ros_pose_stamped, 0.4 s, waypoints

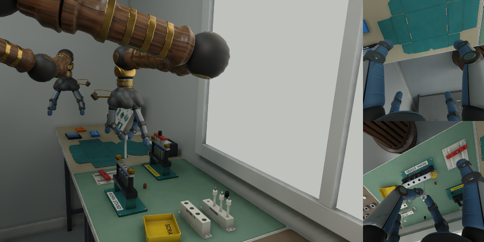R 568 -162 245, 0 -1 -100, 97 -24 0, 9, tips 0 -14 177, 116 0 177, 0 14 178, -116 0 177. L 823 447 239, 0 0 -100, 0 -100 0, 195, tips 0 110 179, 110 0 179, 0 -110 179, -110 0 179. Camera -232 -817 520, 87 46 -20, 47 -88 4
right_pose: {position: {x: 0.5683, y: -0.1624, z: 0.2455}, orientation: {x: 0.786, y: 0.618, z: -0.001, w: 0.004}}
right_gripper: {position: 0.0087}
right_thumb: {thumb_x: 0.0000, thumb_y: -0.0142, thumb_z: 0.1775}
right_index: {index_x: 0.1159, index_y: 0.0003, index_z: 0.1771}
right_middle: {middle_x: -0.0002, middle_y: 0.0140, middle_z: 0.1779}
right_ring: {ring_x: -0.1159, ring_y: -0.0002, ring_z: 0.1771}
left_pose: {position: {x: 0.8235, y: 0.4468, z: 0.2392}, orientation: {x: -1.000, y: 0.000, z: 0.001, w: 0.001}}
left_gripper: {position: 0.1954}
left_thumb: {thumb_x: 0.0000, thumb_y: 0.1097, thumb_z: 0.1789}
left_index: {index_x: 0.1098, index_y: 0.0000, index_z: 0.1788}
left_middle: {middle_x: 0.0000, middle_y: -0.1098, middle_z: 0.1788}
left_ring: {ring_x: -0.1098, ring_y: 0.0000, ring_z: 0.1788}

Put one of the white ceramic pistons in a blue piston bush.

right_pose: {position: {x: 0.5642, y: -0.1458, z: 0.2386}, orientation: {x: 0.786, y: 0.618, z: 0.000, w: 0.001}}
right_gripper: {position: 0.0000}
right_thumb: {thumb_x: 0.0000, thumb_y: 0.0075, thumb_z: 0.1626}
right_index: {index_x: 0.1164, index_y: 0.0003, index_z: 0.1769}
right_middle: {middle_x: -0.0003, middle_y: -0.0184, middle_z: 0.1545}
right_ring: {ring_x: -0.1165, ring_y: -0.0002, ring_z: 0.1768}
left_pose: {position: {x: 0.8233, y: 0.4467, z: 0.2395}, orientation: {x: -1.000, y: 0.000, z: 0.000, w: 0.000}}
